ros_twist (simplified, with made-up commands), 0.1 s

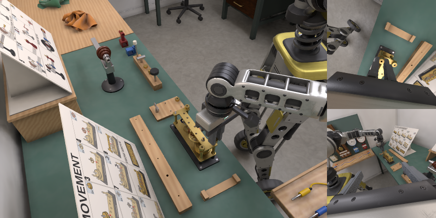R 411 -125 1195, -6 93 -35, 100 7 1, 110. L 383 396 954, -1 0 -100, 82 57 0, 14. Base. Camera 505 815 1536, 2 -68 -73, -100 4 -6

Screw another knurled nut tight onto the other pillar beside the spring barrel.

right_twist: {linear: {x: 0.000, y: 0.000, z: 0.000}, angular: {x: 0.00, y: 0.00, z: 0.00}}
right_gripper: {position: 0.110}
left_twist: {linear: {x: 0.001, y: 0.000, z: -0.023}, angular: {x: 0.00, y: 0.00, z: -0.17}}
left_gripper: {position: 0.000}
cmd_vel: {linear: {x: 0.000, y: 0.000}, angular: {z: 0.00}}
